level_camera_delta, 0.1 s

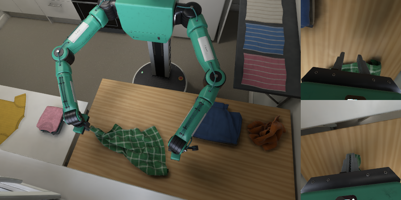R -503 1124 358, 0 100 -1, 23 1 97, 2. L 43 1131 202, 0 100 -1, -24 0 -97, 38. Base. Camera 1984, -9 90 43, 100 9 0

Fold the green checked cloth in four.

R500500500500500500498 L500500500500500500500 B500500500
